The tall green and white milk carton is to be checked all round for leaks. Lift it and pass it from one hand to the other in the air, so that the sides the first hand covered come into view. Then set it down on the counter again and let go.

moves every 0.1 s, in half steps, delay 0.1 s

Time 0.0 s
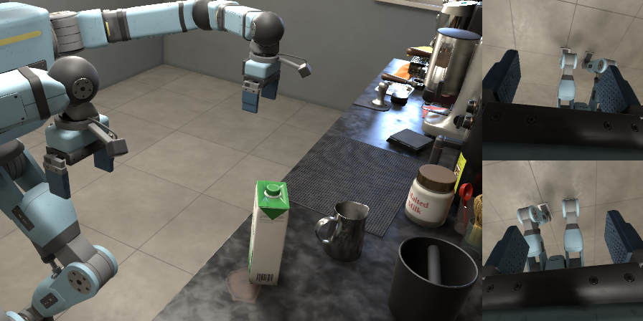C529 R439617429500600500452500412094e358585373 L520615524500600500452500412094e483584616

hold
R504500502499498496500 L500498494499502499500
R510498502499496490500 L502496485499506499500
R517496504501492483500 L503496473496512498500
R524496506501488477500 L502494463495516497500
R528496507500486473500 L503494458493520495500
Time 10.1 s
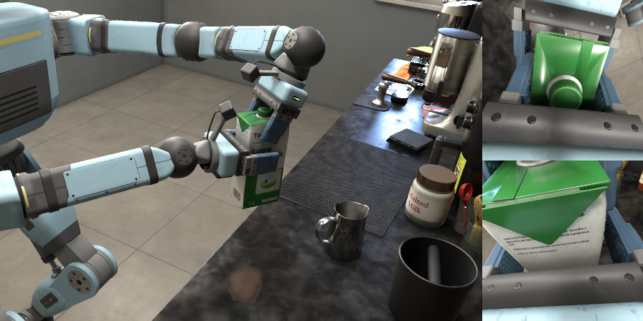C529 R520614464589509545545500411094e390613396 L516604462462591481455500589059e477587550

hold
hold
R499498499500500500461
hold
hold
hold
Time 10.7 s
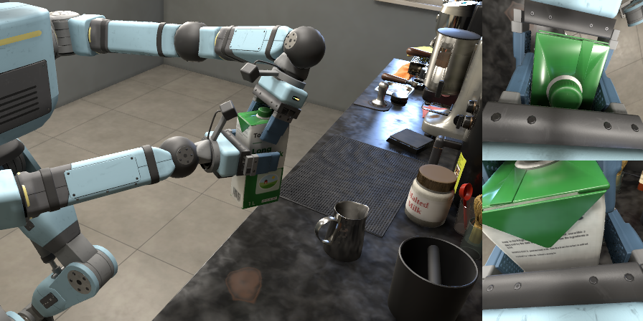C529 R520614464589509545545500411082e390613396 L516604462462591481455500589059e477587550

hold
hold
hold
R497498503500500500495
hold
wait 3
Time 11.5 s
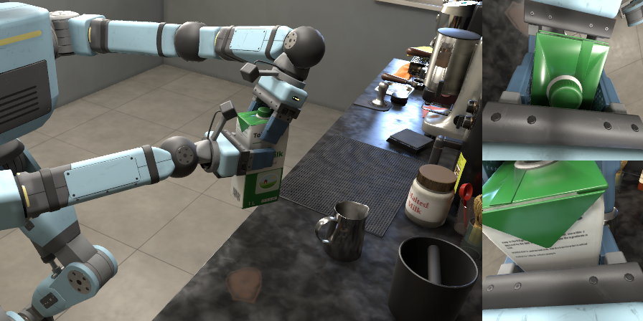C529 R520614464589509544545500410059e390613396 L516604462462591481455500589059e477587550

L497498500500502500536
hold
L499498501500500500500
R499486499
L504488504
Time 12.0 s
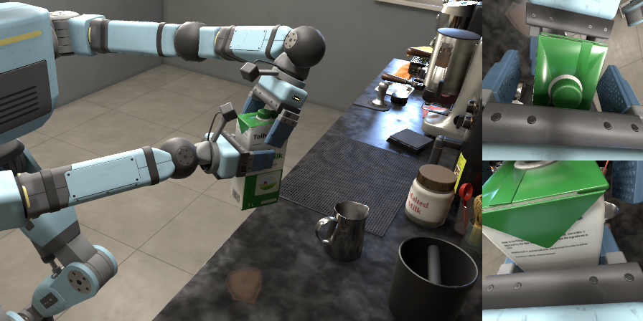C529 R520615464589510545545500411059e390613396 L516604462462591481455500590094e477587550

L516466509
L530446522
L542436535
L546440552
L542454572
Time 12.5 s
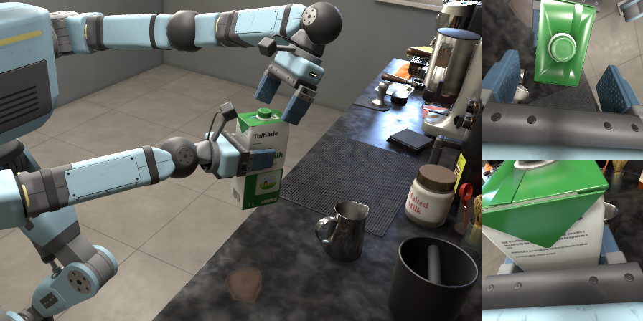C529 R520615464589509545545500411059e390613396 L524592468462590481455500590094e473579544

L535472584
L519488588e546510603
L503498575e542516605
L494500556
L492500531
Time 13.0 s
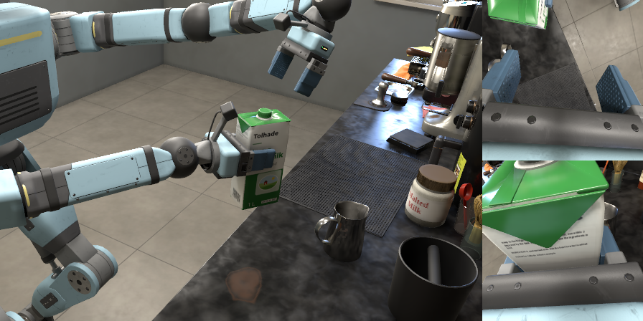C529 R520615464589509545545500411059e390613396 L530588489462591481455500589094e480578563

L495500512
hold
hold
hold
R512502489
R527516479
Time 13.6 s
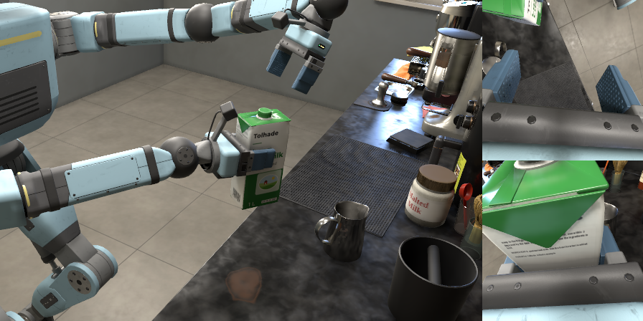C529 R520615464589509545545500411059e391613396 L530588492462591481455500589094e482579569

R531540475
R527564479
R518578484
R510578491
R503568497
